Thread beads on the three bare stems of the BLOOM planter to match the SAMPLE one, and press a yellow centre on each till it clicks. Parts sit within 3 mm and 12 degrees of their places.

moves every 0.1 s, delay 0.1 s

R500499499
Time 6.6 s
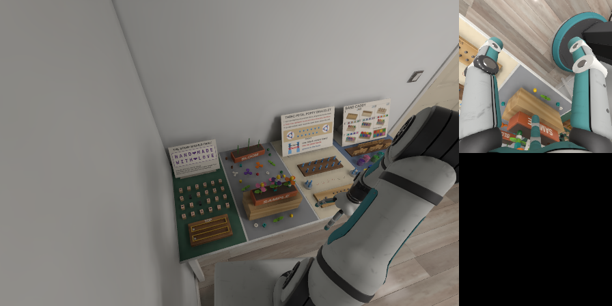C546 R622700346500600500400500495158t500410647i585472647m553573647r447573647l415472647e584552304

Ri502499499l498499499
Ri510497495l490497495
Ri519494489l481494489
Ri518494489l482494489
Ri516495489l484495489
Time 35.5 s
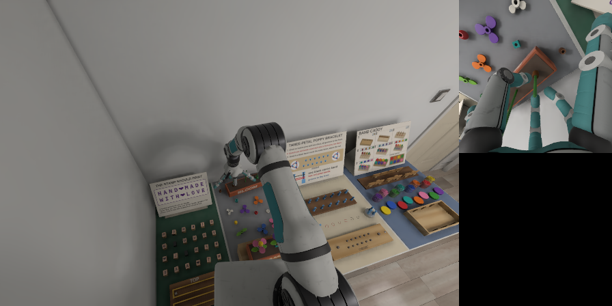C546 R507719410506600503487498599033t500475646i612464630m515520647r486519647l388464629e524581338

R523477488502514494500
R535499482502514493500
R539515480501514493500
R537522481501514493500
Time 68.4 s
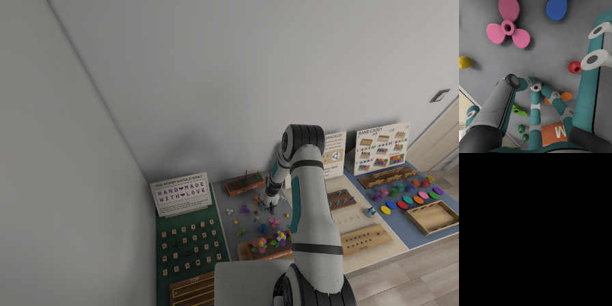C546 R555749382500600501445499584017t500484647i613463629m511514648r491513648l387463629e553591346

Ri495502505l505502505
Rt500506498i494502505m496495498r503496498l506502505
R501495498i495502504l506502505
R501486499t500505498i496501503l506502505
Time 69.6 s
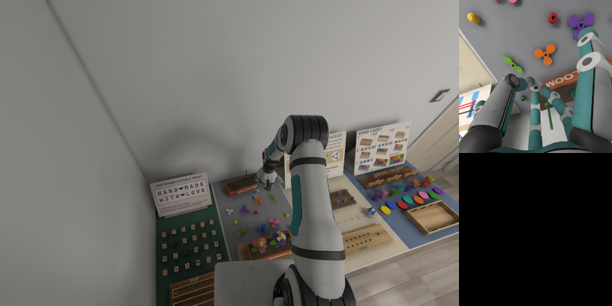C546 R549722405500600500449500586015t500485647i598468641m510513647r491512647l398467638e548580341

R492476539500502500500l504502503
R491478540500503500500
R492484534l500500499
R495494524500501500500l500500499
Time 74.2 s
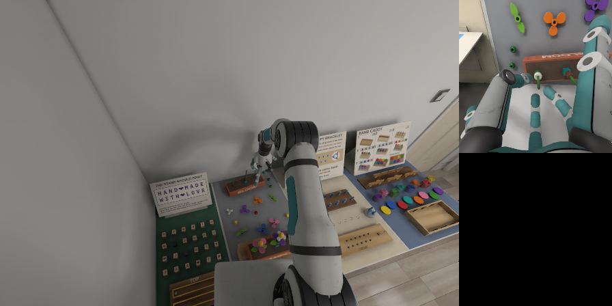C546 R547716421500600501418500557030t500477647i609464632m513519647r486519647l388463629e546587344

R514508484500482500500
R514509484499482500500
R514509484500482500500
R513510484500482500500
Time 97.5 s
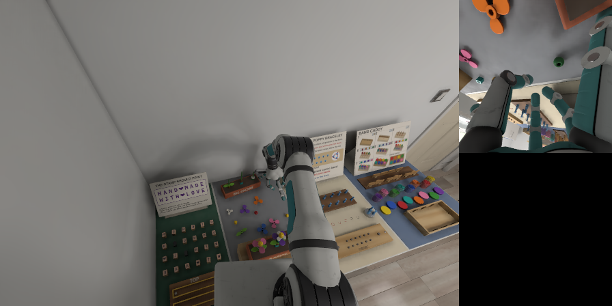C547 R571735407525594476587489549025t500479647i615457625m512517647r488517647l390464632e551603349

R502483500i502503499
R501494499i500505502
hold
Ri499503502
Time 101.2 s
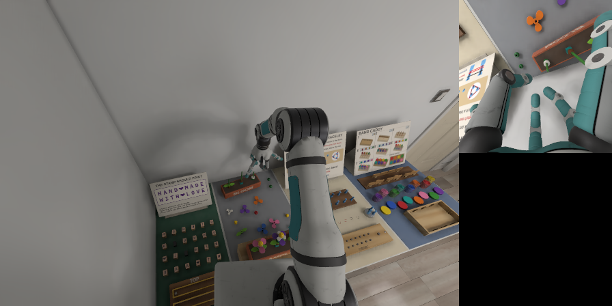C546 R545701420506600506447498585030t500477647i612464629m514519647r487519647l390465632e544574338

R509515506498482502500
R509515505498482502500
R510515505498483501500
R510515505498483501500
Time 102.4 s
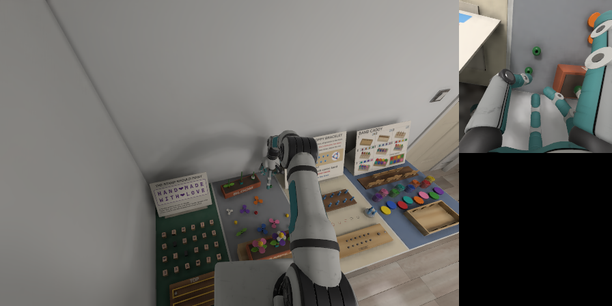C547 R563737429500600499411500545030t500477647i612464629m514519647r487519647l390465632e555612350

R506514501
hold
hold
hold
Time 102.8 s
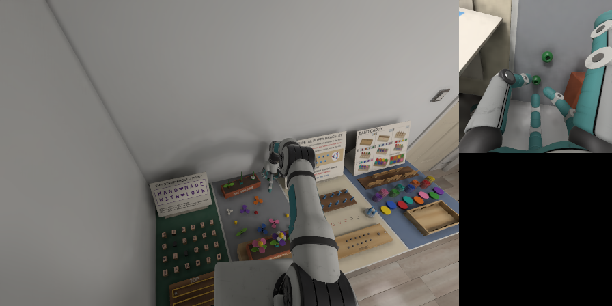C546 R565742430500600500411500545030t500477647i612464629m514519647r487519647l390465632e556616350

hold
R499502499
R499505499
R499510499
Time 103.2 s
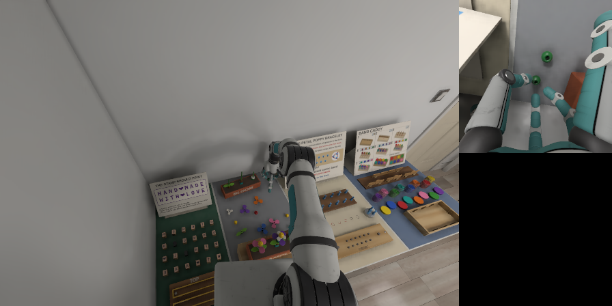C546 R564744430500600500411500545030t500477647i612464629m514519647r487519647l390465632e556617350

R500512499
R500512499
R501507500
R500504498
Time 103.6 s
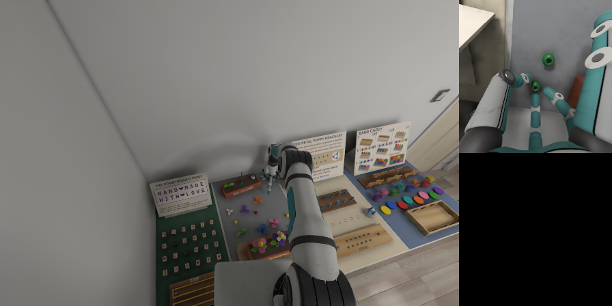C547 R564749430500600500411500545030t500477647i612464629m514519647r487519647l390465632e556622350

hold
hold
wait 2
Rt500503500m498497500r502497500l497499497
Rt500507500m496494500r504494500
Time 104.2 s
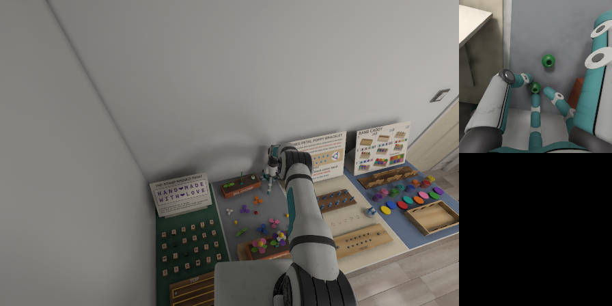C546 R564749430500600500411500545029t500478647i612464629m513518647r487518647l390465632e556622350

Rt500505500m497496500r503496500
Rt500505500m497495500r503495500
Rt500502500m499499500r500499500
Rt500504498i498501502m498497498r502497498l498499498
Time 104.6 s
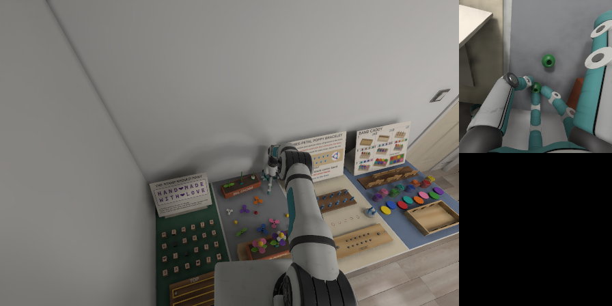C546 R564749430500600500411500545018t500483647i612464629m510514647r490514647l390465632e556622350

Ri495501504m497497497l501500501
Rt500505498i494502505m497496498r503496498l503501502
R500492499i494502505l503501503
R500480499i495502504l503501502
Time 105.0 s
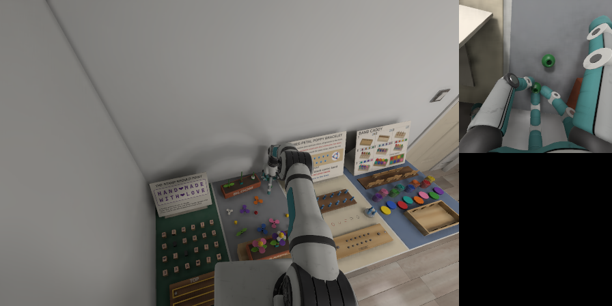C547 R564749430500600500411500545016t500484646i608465633m510513647r490513646l393465634e556622350

R495467497i495502504l505502504
R486458494i494502504
R478453492i495502504r503497498l505501503
R474453490i495501503l503501502
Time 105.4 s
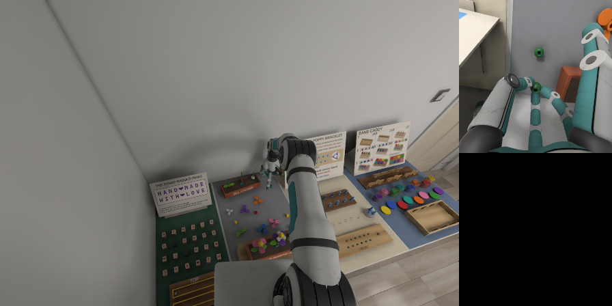C547 R560734428500600501411500545016t500484647i601467638m510513647r491513647l397467638e554608350

R470456488499502500500
R468458488499506500500l503501502
R466460488499511500500
R464462487499515500500
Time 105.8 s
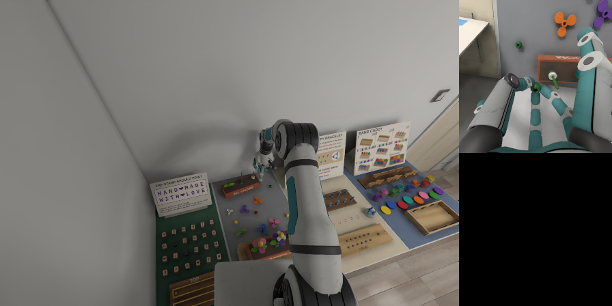C546 R544712423500600500415500553016t500484647i597468640m510513647r491513647l401468640e545585344

R463464486500517500500
R461466485500517501500
R459469484499517501500
R457474484499517500500
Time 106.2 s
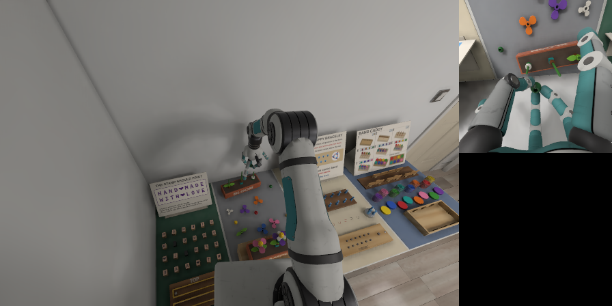C546 R529699418500600501430500571016t500484647i597468640m510513647r491513647l402468641e539575338

R455484484500517500500
R453498483500517501500
R460515485500517501500
R473534489499516500500
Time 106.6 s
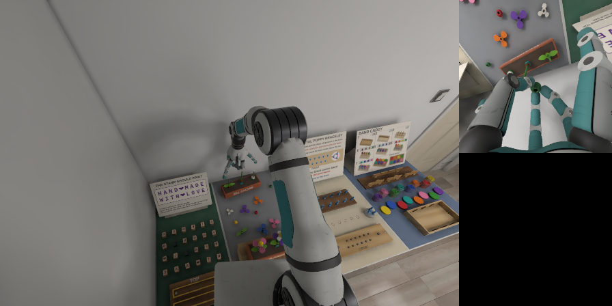C546 R507697410501600500454500589016t500484647i597468640m510513647r491513647l402468641e528570333

R485540494500514501500
R494535497500511501500
R499522498500507501500
hold
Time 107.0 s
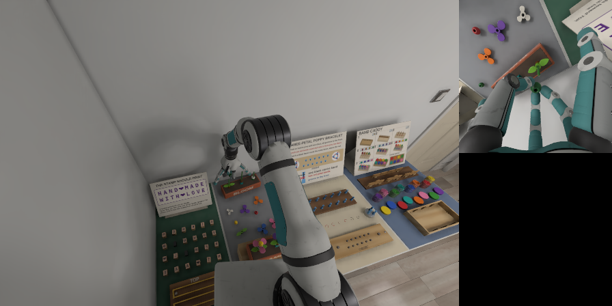C547 R503712408500600499470501595016t500484647i597468640m510513647r491513647l402468641e524579337

R501500499501500500500
hold
hold
Rm496497498r503498499
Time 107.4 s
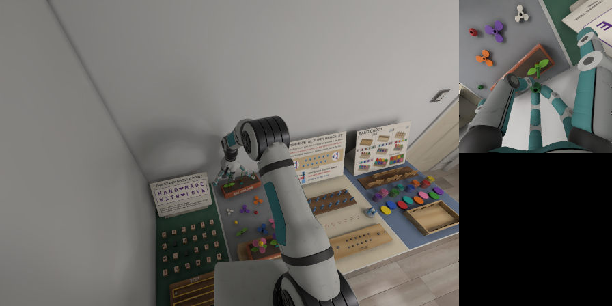C546 R503712409500600500470500595016t500484647i597468640m510513647r491513647l402468641e524579338

hold
hold
hold
hold
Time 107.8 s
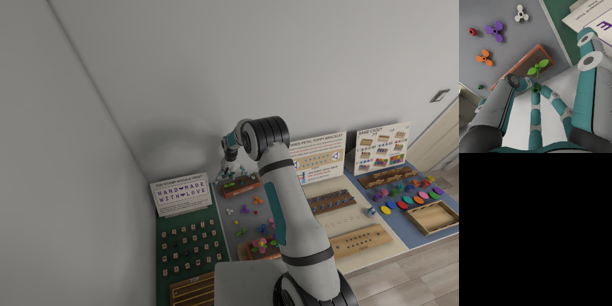C546 R503712409500600500470500595016t500485647i597468640m510514647r491514647l402468641e524579338

R502498499
hold
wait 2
R497501496
R494504494
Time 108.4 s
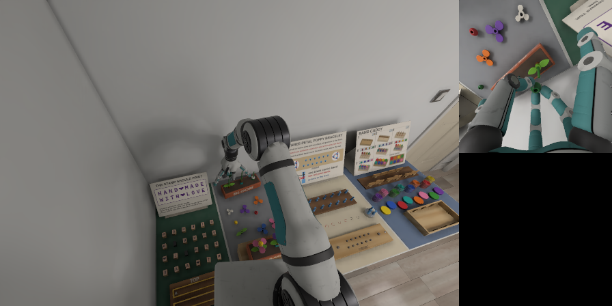C546 R503712408500600500470500595016t500485647i597468640m510514647r491514647l402468641e524579337

R496506496r503497498
R499507498
R501508499
R501509499
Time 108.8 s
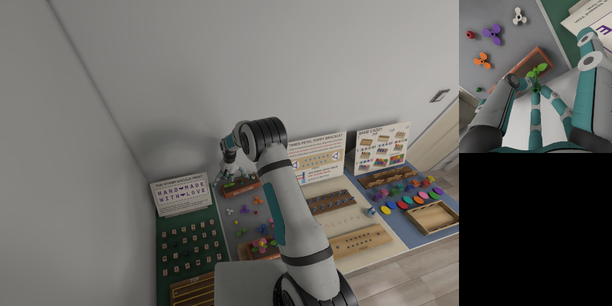C546 R501715407500600500470500595016t500485647i597468640m510514647r491513647l402468641e523581338

R501510499
R501512499
R501516499
R501518500
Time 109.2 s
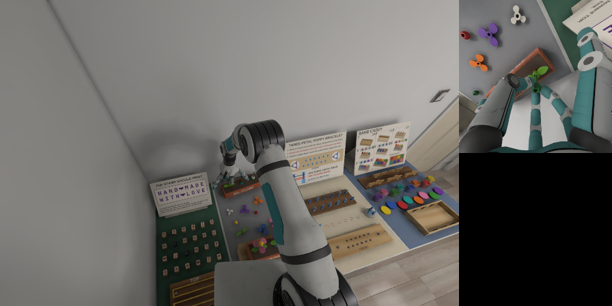C546 R501720407500600500470500595016t500485647i597468640m510514647r491513647l402468641e522584340

R501515499
R501510499
R501505499
hold
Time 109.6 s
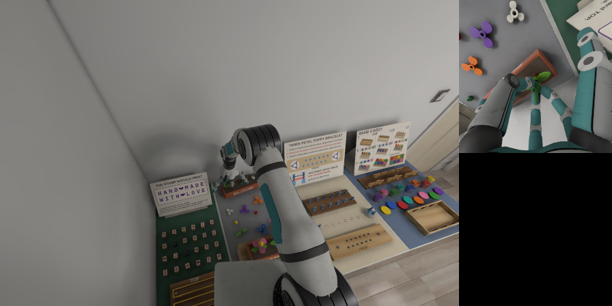C546 R501727407500600500470500595016t500485647i597468640m510514647r491513647l402468641e522589341

hold
Rt500503498m497497498r501498498
Rt500501499m499499499r500499499
Rt500499500m500501500r500501500
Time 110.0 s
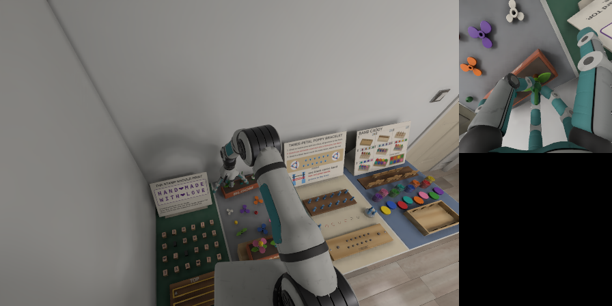C546 R501727407500600500470500595016t500484647i597468640m510514647r491513646l402468641e522589342

hold
Rt500499500m501501500r500501500
Rt500499500m501501500r499501500
Rt500497500m502503500r498503500
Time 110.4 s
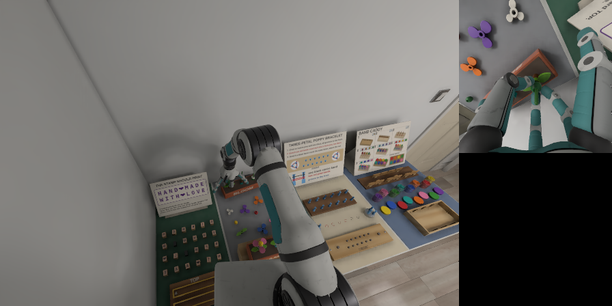C546 R501727407500600500470500595019t500483647i597468640m511515647r490514647l402468641e522589342

Rt500496500i504499498r497503500l497499498
Ri509497494l491497494
R501497499i510497493l488496491
R501489499500502501500i510497492m500500499l490497492
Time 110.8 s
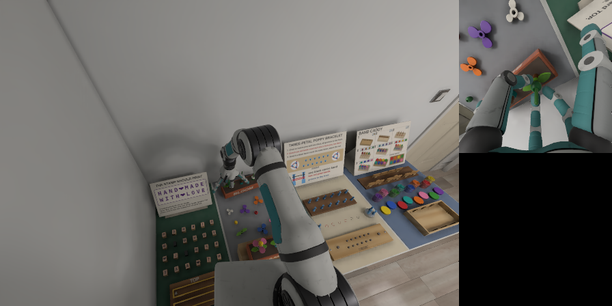C546 R501727407500600500470500595026t500479647i605466636m512517647r488517647l394466635e522589341

R501482499500505501500i507498494
R501480499500511500500i505499496
R501480499500516500500l496499496
R501481499500517500500
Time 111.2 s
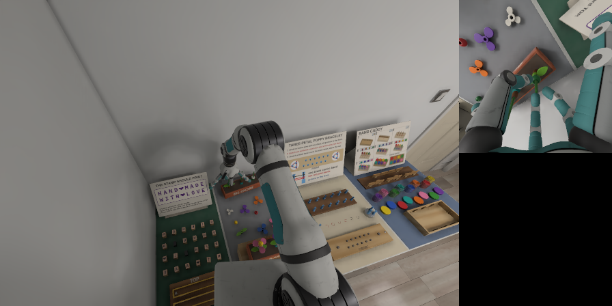C546 R501719407500600500485500599026t500479647i612464630m512517646r488517647l392465633e523583339

R502482497500518500500
R503489491500518500500l498499498
R505497485500518500500i500500499l495498496
R506502482499518500500
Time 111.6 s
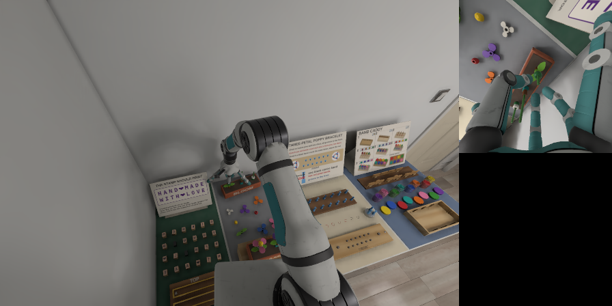C546 R502715405500600500509500600026t500479647i612464630m512517646r488517647l392465634e523579337

R506503482499517500500l496499496
R505503482500517500500l498499498
R505504482500518500500
R506505482500518500500
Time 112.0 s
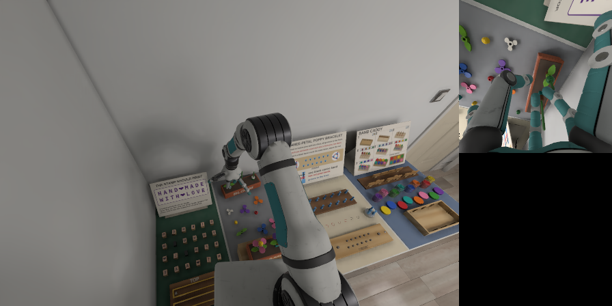C546 R504716397500600500536500593026t500479647i612464629m512517646r488517647l387463629e524575335

R506505483500518500500
R505504483500518500500
R505504483500518500500
R505505482500517500500
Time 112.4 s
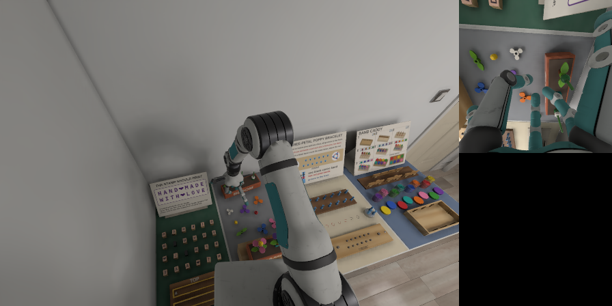C546 R506719390500600500560500580026t500479647i612464629m512517646r488517647l387463629e524573334

R505506482500517500500
R506506483500518500500
R506505484500518500500
R505505483500518500500
